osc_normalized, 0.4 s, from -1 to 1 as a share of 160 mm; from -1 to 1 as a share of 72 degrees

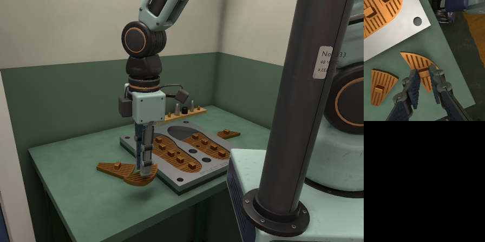R 165 344 940, 0 1 -100, -90 -43 0, 19. Base. Camera -376 280 1284, 92 -3 -39, -1 -100 5

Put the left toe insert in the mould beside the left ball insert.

[0.269, 0.018, 0.050, 0.001, -0.003, 0.440, 0.88, 0.000, 0.000, 0.000]
